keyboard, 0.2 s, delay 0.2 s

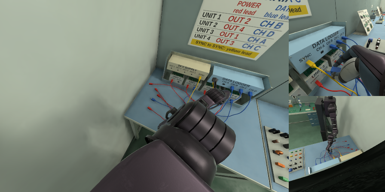R 447 490 377, 16 69 70, 98 -3 -19, 4, tips 8 27 104, 13 51 106, 6 37 54, -8 35 48, -19 35 44. Base. Head -45 55. Camera 1525, 0 82 57, 100 0 0

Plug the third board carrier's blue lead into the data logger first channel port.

> a25 f2 s4 k1 q8 x4 thumb 1 1 -1 index 1 -2 -1
